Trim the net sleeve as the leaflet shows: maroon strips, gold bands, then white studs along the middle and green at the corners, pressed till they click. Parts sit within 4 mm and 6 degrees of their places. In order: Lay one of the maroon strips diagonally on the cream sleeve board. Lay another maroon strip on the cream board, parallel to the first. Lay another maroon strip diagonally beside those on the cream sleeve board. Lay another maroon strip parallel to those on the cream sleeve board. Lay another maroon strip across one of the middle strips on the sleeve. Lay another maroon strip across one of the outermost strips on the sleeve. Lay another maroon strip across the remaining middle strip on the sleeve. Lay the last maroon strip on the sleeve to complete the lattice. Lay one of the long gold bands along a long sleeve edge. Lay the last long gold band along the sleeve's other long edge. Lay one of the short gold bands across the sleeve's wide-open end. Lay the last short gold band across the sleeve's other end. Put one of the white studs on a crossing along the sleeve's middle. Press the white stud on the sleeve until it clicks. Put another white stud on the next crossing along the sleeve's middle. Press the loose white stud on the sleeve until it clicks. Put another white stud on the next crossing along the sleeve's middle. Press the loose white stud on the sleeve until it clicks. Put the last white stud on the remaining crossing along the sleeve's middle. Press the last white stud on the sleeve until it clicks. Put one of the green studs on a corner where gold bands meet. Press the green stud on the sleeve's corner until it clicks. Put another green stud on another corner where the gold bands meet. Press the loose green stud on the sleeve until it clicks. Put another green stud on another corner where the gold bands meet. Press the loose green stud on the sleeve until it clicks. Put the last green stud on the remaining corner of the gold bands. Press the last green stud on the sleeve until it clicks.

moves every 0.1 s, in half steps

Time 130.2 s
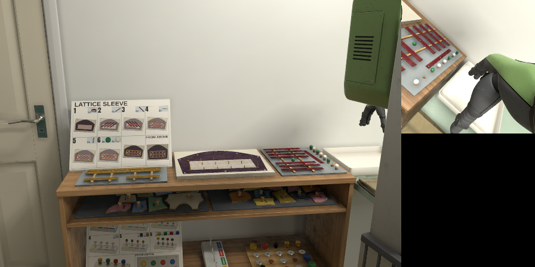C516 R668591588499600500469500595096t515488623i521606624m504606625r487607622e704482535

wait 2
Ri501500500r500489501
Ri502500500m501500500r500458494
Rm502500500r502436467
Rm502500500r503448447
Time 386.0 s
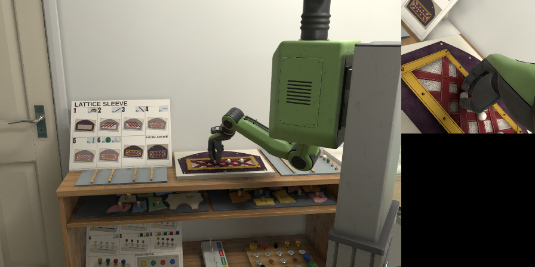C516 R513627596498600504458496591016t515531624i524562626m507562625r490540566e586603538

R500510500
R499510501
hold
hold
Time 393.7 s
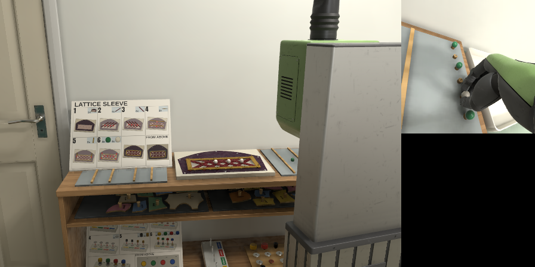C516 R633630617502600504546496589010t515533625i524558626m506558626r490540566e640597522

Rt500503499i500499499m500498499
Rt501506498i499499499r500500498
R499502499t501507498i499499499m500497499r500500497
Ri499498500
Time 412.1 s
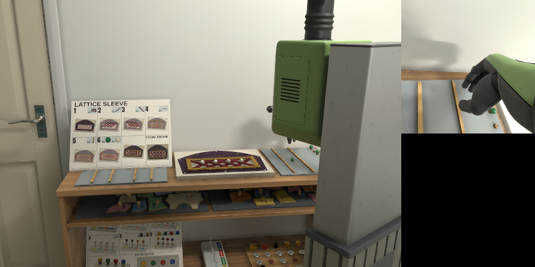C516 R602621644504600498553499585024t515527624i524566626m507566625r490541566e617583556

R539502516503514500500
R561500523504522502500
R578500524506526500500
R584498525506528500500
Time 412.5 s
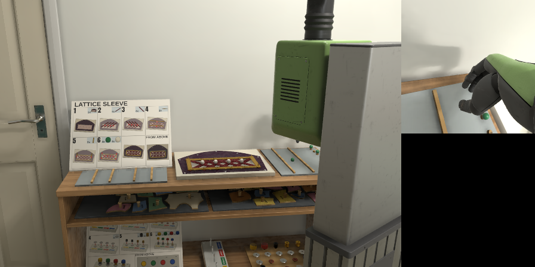C516 R616621649504600500566497576024t515527624i524566626m507566625r490541566e620580558

R582498521506528500500
R569498514506524500500
R550496509503516500500
R527496503501508499500
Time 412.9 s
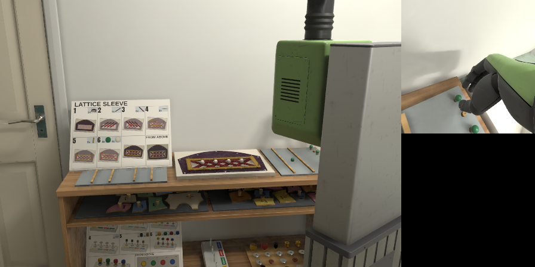C516 R628621653503600502576496565024t515527624i524566626m507566625r490541566e623575561

R510498499
hold
hold
R500508503500498500500
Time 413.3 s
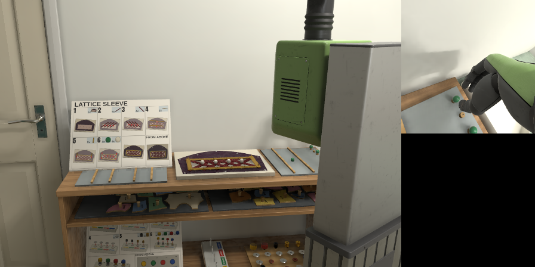C516 R629621653503600503576496565024t515527624i524566626m507566625r490541566e623575561

R500518506500494500500
R498524504500494500500
R497524503500494500500
R499526501500494500500
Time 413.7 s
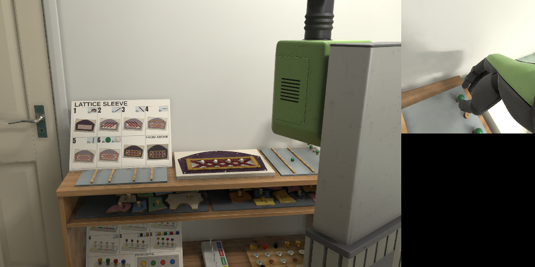C516 R629626653503600503573496568024t515527624i524566626m507566625r490541566e622575561

R500528500500494500500
R500524500500494500500
R500518500
R500510500
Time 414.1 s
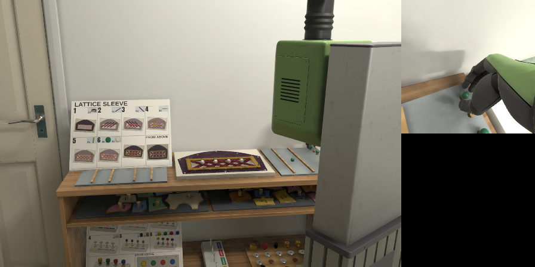C516 R629631654503600503571496570024t515527624i524566626m507566625r490541566e621576561

hold
R499500499501498499500
R499500499t500503500i500495500m500496500
R500500500500500500500t500504500i500494500m500495500
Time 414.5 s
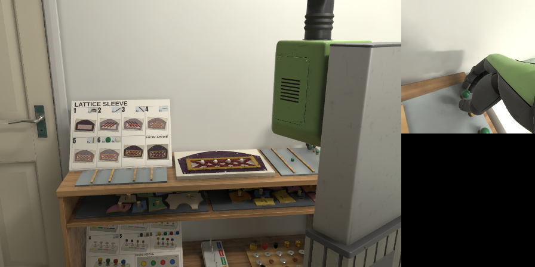C516 R629631653503600503570495571021t515528624i524564626m507564625r490541566e622577560

Rt500504500i500494500m500495500
Rt500504501i500494500m500495500
Rt500503500i500494500m500495500
Rt500504500i500494500m500495500
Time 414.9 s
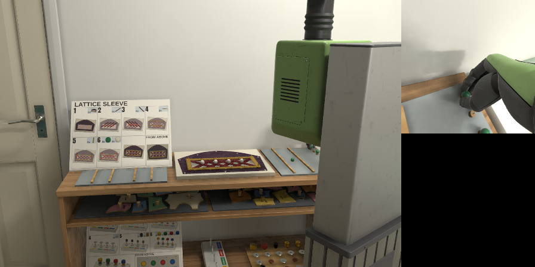C516 R629631654503600503570496571011t515533625i524557626m507559626r490541566e621577561

Rt500506500i500498500m500499500
Rt500503499i499497499m500498499
Rt500505498i499496498m499497498r500500498
Rt500504498r500500497
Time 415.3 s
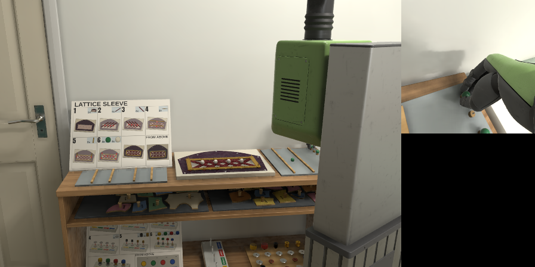C516 R629631654503600503571496571009t515534624i524556626m506558626r490541565e621577561

hold
Rm500497499r500500497
hold
hold
R499496499
